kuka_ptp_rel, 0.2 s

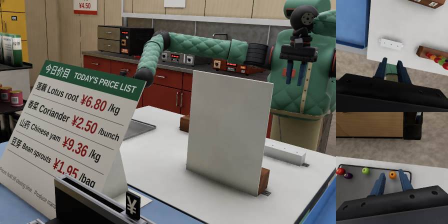R joints 110 69 -123 98 52 -89 -68, 772 -705 72, 14 -69 -71, -98 -19 0, 37. L joints 107 34 -90 102 -74 96 -121, 745 58 289, 0 0 -100, -16 -99 0, 28. Torso joints 610. Base. Camera 1923 207 476, -84 -46 -28, -49 87 5

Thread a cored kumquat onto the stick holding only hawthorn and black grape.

R: PTP_REL {A1 -0.72, A2 -0.37, A3 0.21, A4 -1.76, A5 0.46, A6 0.44, A7 -0.11}
